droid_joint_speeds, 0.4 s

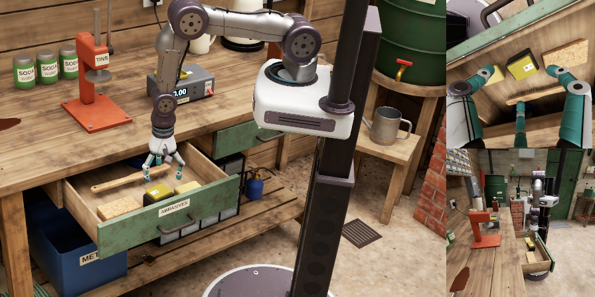R joints -22 72 103 5 30, 376 131 858, 0 0 -100, 99 -13 0, 84, tips 0 -49 123, 42 24 123, -42 24 123. Torso joints 796. Camera 75 1545 1865, 8 -84 -54, -99 -15 8

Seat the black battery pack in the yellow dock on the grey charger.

[0.06, 0.00, -0.02, 0.02, -0.06, 0.29, 0.000, 0.000, 0.000, 0.000, 0.000, 0.000, 0.000, 0.000, 0.000, 0.000]
